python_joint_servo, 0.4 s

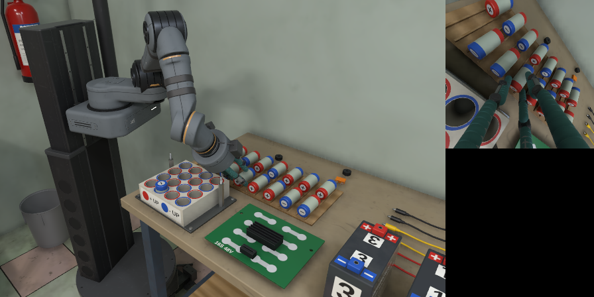R joints -9 54 48 103 25 69 -78, 550 -63 30, 22 62 -75, 25 71 66, 38. Torso joints 752. Base. Camera 816 -867 563, -33 82 -46, 93 37 0
arm.servo_j([-0.155, 0.945, 0.838, 1.798, 0.444, 1.196, -1.364])
arm.gripper.move(0.038)
torso.move(0.752)
base.move(0.000, 0.000, 0.000)

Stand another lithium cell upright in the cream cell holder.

arm.servo_j([-0.137, 0.915, 0.755, 1.803, 0.368, 1.251, -1.281])
arm.gripper.move(0.028)
